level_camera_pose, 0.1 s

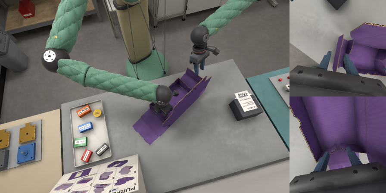R 24 873 302, -1 100 0, 69 0 -72, 55. L 249 804 515, 15 93 -34, -73 -13 -67, 42. Base. Camera 1802, -7 91 41, 100 8 0
R506718326499600500569500428055 L562701379515593466427487433042 B500500500

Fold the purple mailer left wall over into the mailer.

R506721326500600500569500428056 L570705385496586449432461438042
